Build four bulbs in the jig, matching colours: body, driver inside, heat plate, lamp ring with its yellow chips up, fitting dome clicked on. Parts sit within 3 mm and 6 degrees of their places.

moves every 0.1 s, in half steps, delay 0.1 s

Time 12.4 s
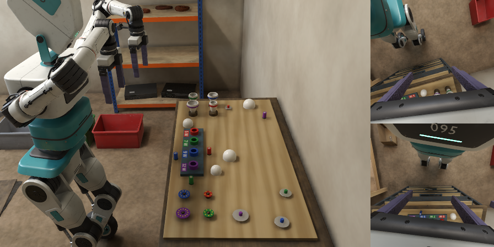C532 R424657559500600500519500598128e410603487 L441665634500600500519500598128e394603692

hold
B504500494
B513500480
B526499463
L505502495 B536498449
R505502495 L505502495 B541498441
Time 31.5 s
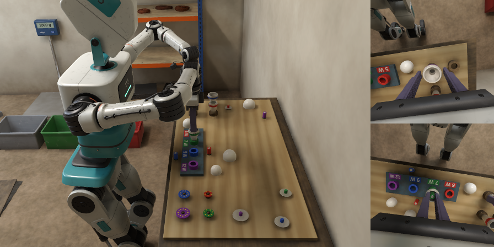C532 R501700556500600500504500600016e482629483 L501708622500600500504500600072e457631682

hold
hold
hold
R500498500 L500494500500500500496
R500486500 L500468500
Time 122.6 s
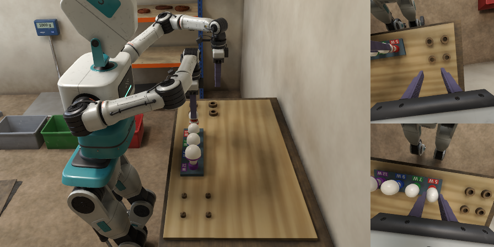C532 R501694575500600499504501600040e483630502 L531678620499600501504499600057e472618665

R500528500
R500530500
R500530500
R500542500
R500544500
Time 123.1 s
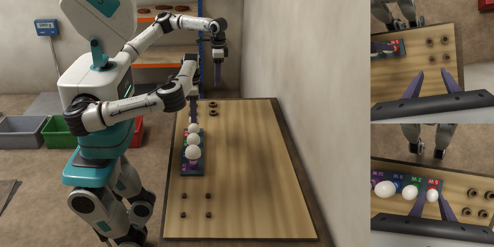C532 R502699575501600500504500600040e484632502 L530678620499600501504499600057e472617665

R500540498
R500530498
R500520498
R500512498
R499506498
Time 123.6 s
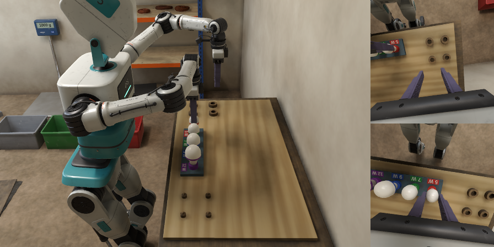C532 R502699575501600500504500600040e484632502 L530678620499600501504499600057e472618665

hold
hold
R500500500500500500500
hold
hold
hold
R500500500500500500534
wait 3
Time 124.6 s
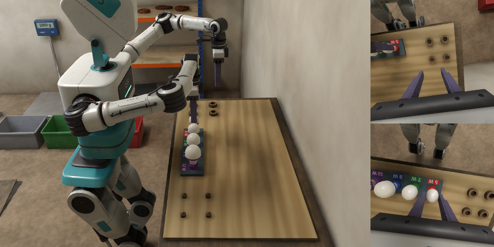C532 R502699575501600500504500600040e484632502 L531678620499600501504499600057e472618665

hold
hold
hold
R500490500
R500478498498500501500
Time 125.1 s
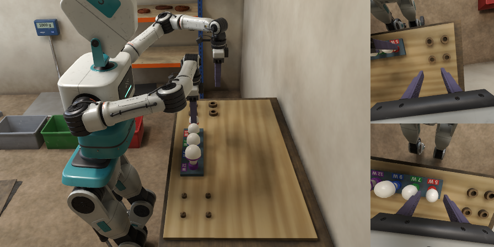C532 R502699575501600500504500600074e483632502 L531678620499600501504499600057e472618665

R494464490
R484454480500500500500
R479444468
R475438459
R471434456
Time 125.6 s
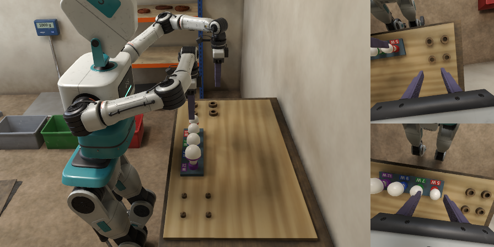C532 R498686570501600500504500600074e482625495 L531678620499600501504499600057e472618665

R469436456
R471444458
R472452461
R477468466
R482482473
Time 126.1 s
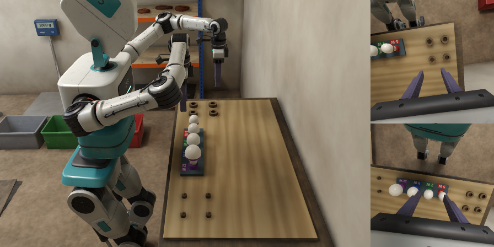C532 R490671558501600500504500600074e479618485 L531678620499600501504499600057e472618665

R490494483
hold
hold
R500500502
hold
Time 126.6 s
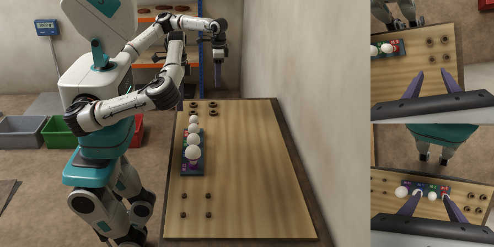C532 R488669555500600500504500600074e479618483 L531678620499600501504499600057e472618665

hold
hold
hold
hold
hold
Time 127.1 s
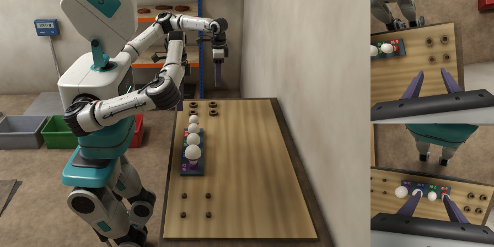C532 R488669555500600499504501600074e479618483 L531678620499600501504499600057e472618665

hold
hold
hold
hold
hold
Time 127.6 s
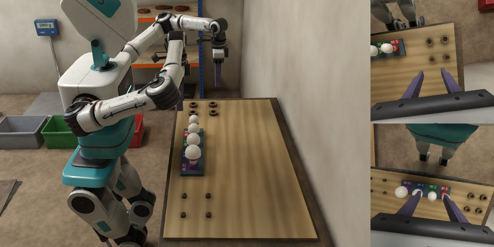C532 R488669555500600499504500600074e479618483 L531678620499600501504499600057e472618665

done
